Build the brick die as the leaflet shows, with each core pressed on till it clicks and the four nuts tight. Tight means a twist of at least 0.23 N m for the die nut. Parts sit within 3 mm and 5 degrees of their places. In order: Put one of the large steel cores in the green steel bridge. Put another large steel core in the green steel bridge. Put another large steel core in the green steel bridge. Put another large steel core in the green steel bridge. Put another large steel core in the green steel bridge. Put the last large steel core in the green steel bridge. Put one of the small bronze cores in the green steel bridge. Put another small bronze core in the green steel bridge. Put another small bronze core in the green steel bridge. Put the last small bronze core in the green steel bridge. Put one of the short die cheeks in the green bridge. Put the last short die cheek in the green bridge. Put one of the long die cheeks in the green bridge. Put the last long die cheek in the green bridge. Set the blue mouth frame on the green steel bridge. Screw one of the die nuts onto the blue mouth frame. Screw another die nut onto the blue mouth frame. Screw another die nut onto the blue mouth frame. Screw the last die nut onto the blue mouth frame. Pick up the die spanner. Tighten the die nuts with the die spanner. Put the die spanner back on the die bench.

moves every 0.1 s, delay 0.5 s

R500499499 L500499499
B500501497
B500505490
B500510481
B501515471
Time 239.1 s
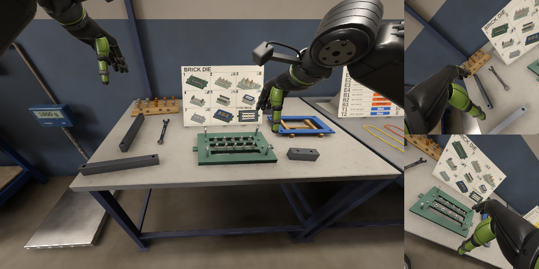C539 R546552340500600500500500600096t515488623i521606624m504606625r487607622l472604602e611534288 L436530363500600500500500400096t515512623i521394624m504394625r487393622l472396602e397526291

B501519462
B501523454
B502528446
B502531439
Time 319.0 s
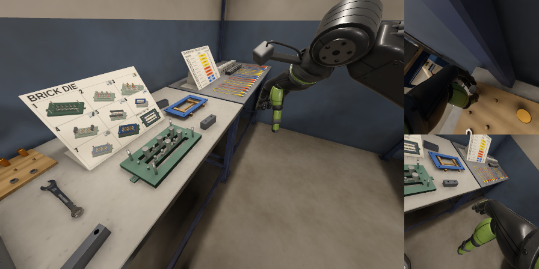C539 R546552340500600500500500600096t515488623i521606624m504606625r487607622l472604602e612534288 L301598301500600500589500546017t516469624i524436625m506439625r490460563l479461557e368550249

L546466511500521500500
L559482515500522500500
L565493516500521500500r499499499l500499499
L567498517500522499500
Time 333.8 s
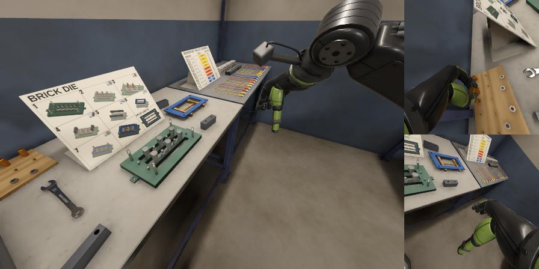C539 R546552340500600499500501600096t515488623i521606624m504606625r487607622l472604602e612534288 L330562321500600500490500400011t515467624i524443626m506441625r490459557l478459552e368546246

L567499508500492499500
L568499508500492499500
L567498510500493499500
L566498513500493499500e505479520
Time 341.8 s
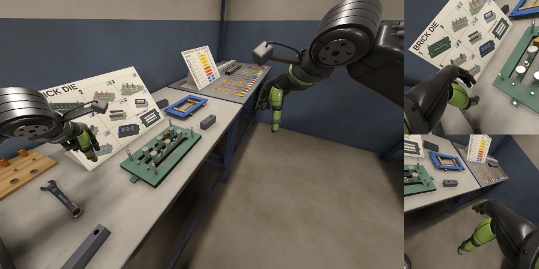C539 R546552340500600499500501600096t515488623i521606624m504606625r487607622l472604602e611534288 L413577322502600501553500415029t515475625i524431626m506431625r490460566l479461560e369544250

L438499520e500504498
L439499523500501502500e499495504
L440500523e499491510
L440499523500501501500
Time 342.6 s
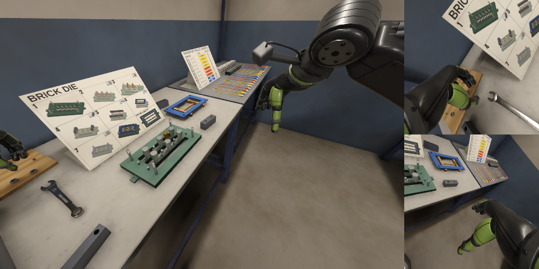C539 R546552340500600500500500600096t515488623i521606624m504606625r487607622l472604602e611534288 L361578322502600499549498413029t515475625i524431626m506431625r490460566l479461560e367560231

L453508519501501502500
L464519515
L475529511501501502500
L488528506e503501512
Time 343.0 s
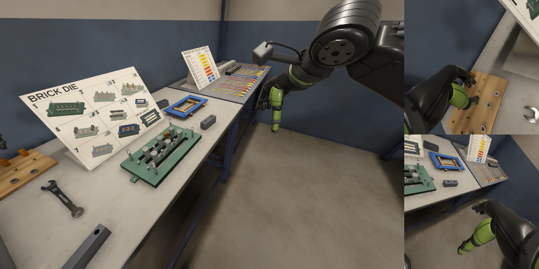C539 R546552340500600500500500600096t515488623i521606624m504606625r487607622l472604602e612534288 L334578332502600499547498412029t515475625i524431626m506431625r490460566l479461560e367551242

L498519502
L501508500
hold
hold
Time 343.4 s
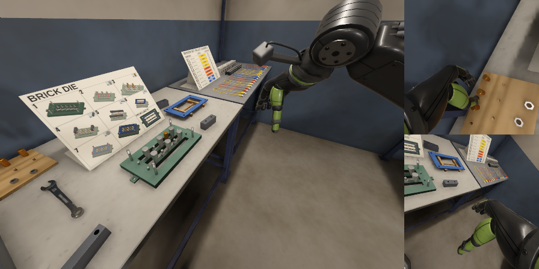C539 R546552340500600500500500600096t515488623i521606624m504606625r487607622l472604602e612534288 L317587338501600499545499411029t515475625i524431626m506431625r490460566l479461560e370547256

hold
hold
hold
L503498499
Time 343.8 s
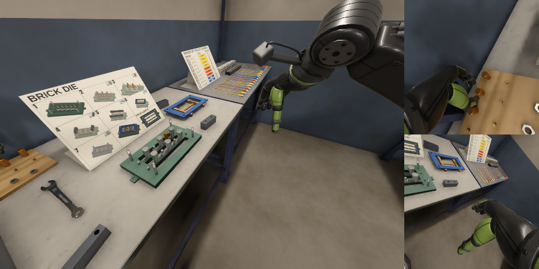C539 R546552340500600500500500600096t515488623i521606624m504606625r487607622l472604602e612534288 L316593339500600500545500411029t515475625i524431626m506431625r490460566l479461560e370547256

hold
L502498499
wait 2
L502504499t500502500i500498500m500498500
L502509499
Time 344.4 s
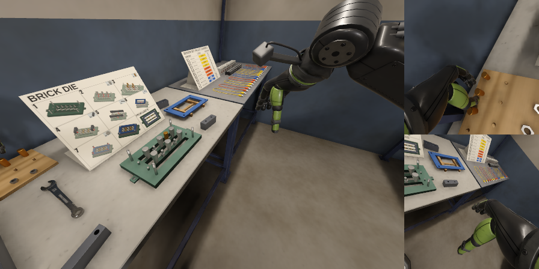C539 R546552340500600499500501600096t515488623i521606624m504606625r487607622l472604602e612534288 L317593339500600500545500411029t515475625i524431626m506431625r490460566l479461560e370548255

L501510499
L501509499
L501507499
L502504499
hold
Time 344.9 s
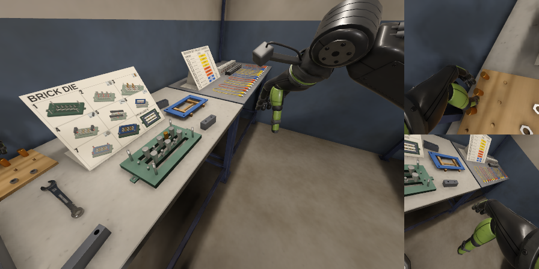C539 R546552340500600500500500600096t515488623i521606624m504606625r487607622l472604602e612534288 L317595339500600500545500411032t515477625i524429626m506430625r490460566l479461560e370548255

L501499499
hold
hold
Lt500493500i500507500m500505500
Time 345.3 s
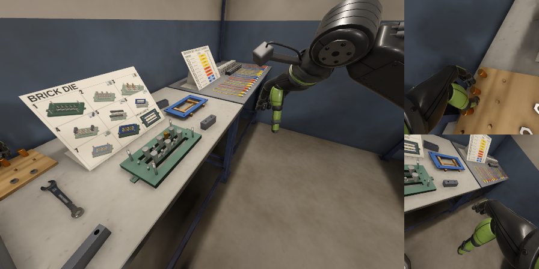C539 R546552340500600500500500600096t515488623i521606624m504606625r487607622l472604602e612534288 L317599339500600500545500411033t515477625i524429626m506429625r490460566l479461560e370549255

hold
Lt500493500i500507500m500505500
Lt500494500i500507500m500505500
Lt500495500i500507500m500505500
Lt500494500i500507500m500505500
Lt500499499i500502499m500505500
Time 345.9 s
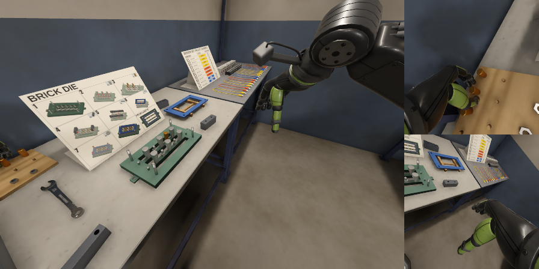C539 R546552340500600500500500600096t515488623i521606624m504606625r487607622l472604602e612534288 L317599339500600500545500411024t515473625i524434626m506433625r490460566l479461560e370549255

Lt501494498i499505498m500502499
Lt502486495i498508497m500504497r500499498l500499498
Lt502482494i498509497m500505497r500500497l501500497
Lt502483495m500506497r500500497l501500497
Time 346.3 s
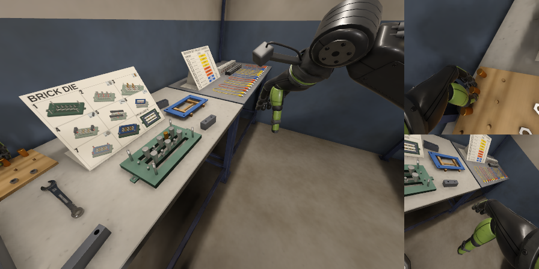C539 R546552340500600500500500600096t515488623i521606624m504606625r487607622l472604602e612534288 L317599339500600500545500411014t515468625i524440627m506438626r490460566l479461560e370549255

L501495499r500500497l501500497
L501491499r500500497
L501483499t502485495r500500497l500500498
L503473498500502500500r500500497l500500498
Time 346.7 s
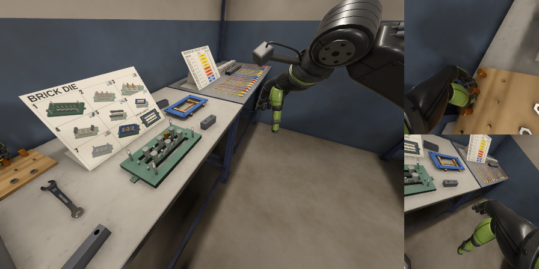C539 R546552340500600499500501600096t515488623i521606624m504606625r487607622l472604602e612534288 L317599339500600500545500411012t515467624i524441626m506439625r490460564l479461558e370549255

L509459496500509499500
L518451493500516499500t502484495i498510497m499507497r500499498l500499498
L534459486500519500500t502482494i498511496m499508497r500499498
L548473479500519500500t503479492i497512495m499509496l500499498
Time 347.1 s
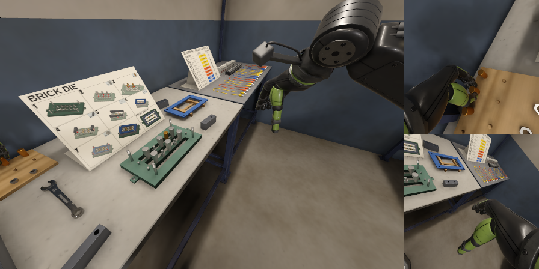C539 R546552340500600499500501600096t515488623i521606624m504606625r487607622l472604602e612534288 L317596339500600500545500411011t515466624i524441626m506439625r490460560l479461555e370549255

L555487476500520500500m500509496r499499499l500499499
L559495475500520499500i497512496l500499499
L561499475499520499500r500498499l500499499
L562500475499521499500e500521476
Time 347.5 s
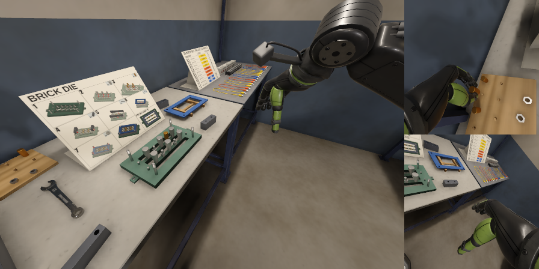C539 R546552340500600499500501600096t515488623i521606624m504606625r487607622l472604602e612534288 L325578336501600500526500404011t514466624i525441626m506439625r490459558l479460552e369546250

L562499475500521499500e502521480
L562499474500521498500e502519484
L562499475499521499500
L562501475499521499500
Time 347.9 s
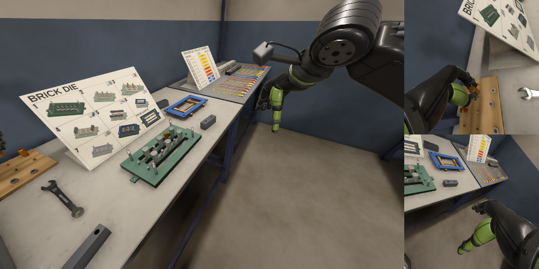C538 R546552340500600500500500600096t515488623i521606624m504606625r487607622l472604602e612534288 L350575326500600500497500400011t515466624i524441626m506439625r490458556l478459551e367555236

L562499480499521499500
L565499486499521499500
L564499501499520499500
L562500517499520498500
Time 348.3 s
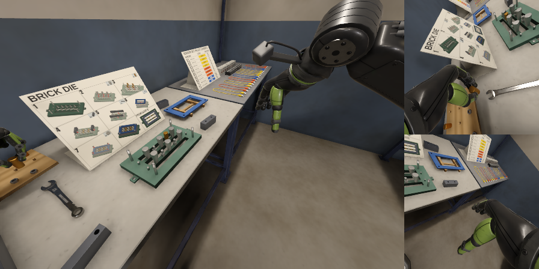C538 R546552340500600500500500600096t515488623i521606624m504606625r487607622l472604602e612534288 L376575315499600500466500406011t515466624i524441626m506439625r490457556l478458551e368563228

L558500531499521498500
L553500539500521499500
L550500543500520499500e512457555
L550500544500520499500
